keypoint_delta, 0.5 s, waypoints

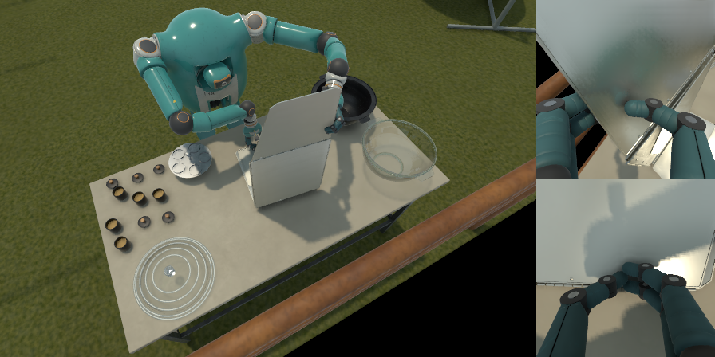R -61 1164 901, 14 98 -12, -92 8 -38, 0, tips 0 -6 142, 12 4 144, -12 4 141. L 182 760 646, -25 39 -88, -84 36 40, 5, tips 0 8 124, 12 -16 131, -12 -14 130. Base. Camera 1185, 0 85 52, 100 0 0

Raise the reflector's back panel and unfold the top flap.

R496514500496501498496500498t500501501i500500499m500505503 L520517451515457479505455487t500498505i500515486m500511492 B500500500
